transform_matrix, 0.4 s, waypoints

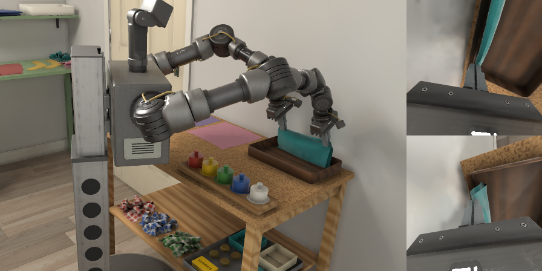R 752 -104 113, 38 19 -91, -81 -41 -42, 2. L 659 79 113, 38 19 -91, -81 -41 -42, 2. Base. Camera -117 -1384 687, 26 89 -36, 96 -26 6
right matrix: 0.447 -0.810 0.379 0.752 -0.894 -0.406 0.187 -0.104 0.002 -0.423 -0.906 0.113; gripper: 0.002
left matrix: 0.449 -0.809 0.379 0.659 -0.893 -0.409 0.185 0.079 0.005 -0.422 -0.907 0.113; gripper: 0.002
base: 0.000 0.000 0.000

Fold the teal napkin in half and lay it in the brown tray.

right matrix: 0.447 -0.811 0.379 0.731 -0.895 -0.406 0.187 -0.115 0.002 -0.422 -0.906 0.095; gripper: 0.004
left matrix: 0.450 -0.809 0.378 0.637 -0.893 -0.410 0.186 0.069 0.004 -0.421 -0.907 0.095; gripper: 0.004
